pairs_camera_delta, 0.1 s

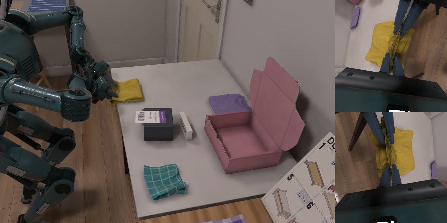R -239 -68 1397, 58 23 78, 68 -66 -31, 7. L -252 -117 1454, 73 66 19, -68 66 31, 10. Base. Camera 830, 3 -79 -61

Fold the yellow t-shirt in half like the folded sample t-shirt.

R: position x=+0 y=+0 z=+0 grip=+1 | L: position x=+2 y=-2 z=+0 grip=+11
